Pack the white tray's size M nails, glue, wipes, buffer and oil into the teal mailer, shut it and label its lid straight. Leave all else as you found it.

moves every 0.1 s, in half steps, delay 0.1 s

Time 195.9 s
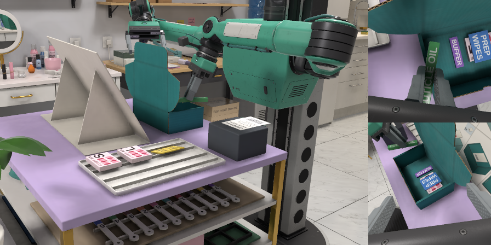C517 R469545607520562424403500475110e463536739 L501574554466593485459500591015e578519486

L466508528500450500500
L479518516500468502500
L490544505500484502500
L496568500e482536501
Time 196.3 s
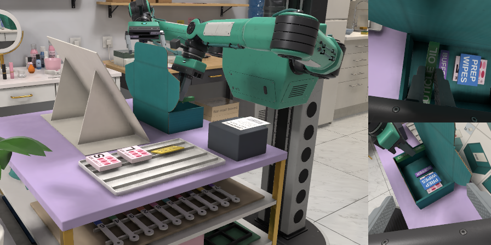C517 R469545607520562424403500475110e463536739 L496578557470593478441500581015e565519493

L498576496e488540497
L498568496e492536495
L496552496
L496536496
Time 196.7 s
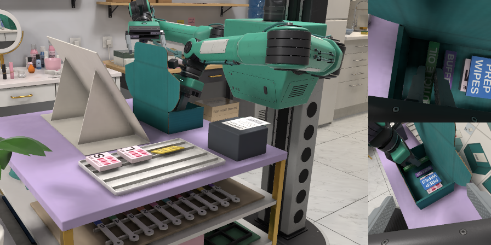C517 R469545607520562424403500475110e463536739 L495593556470593478441500581015e563526492

L498518498
L502506498500500500512
hold
hold
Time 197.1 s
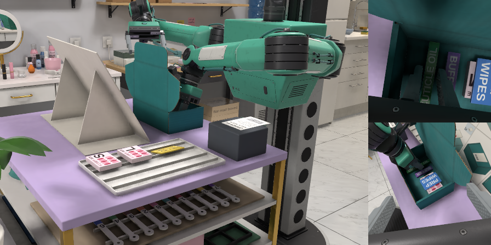C517 R469545607520562424403500475110e463536739 L495595556470593478441500581027e563528492

L502498500
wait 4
L504498498
hold
hold
hold
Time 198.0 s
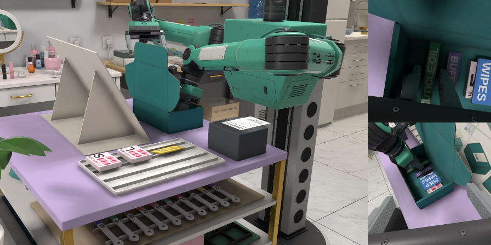C517 R469545607520562424403500475110e463536739 L495595555470593478441500581027e563528492

L504476500
L506450502
L512424507
L519412507e518450499
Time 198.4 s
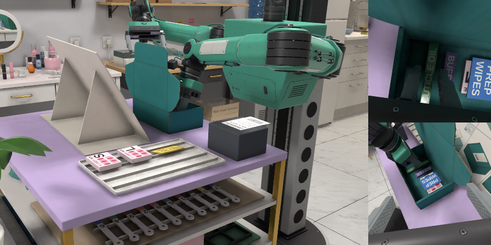C517 R469545607520562424403500475110e463536739 L496587556470593478441500581027e564523492

L530420500502508496500e531456494
L543440489505518492500
L558468472507532486500
L568488455507546482540
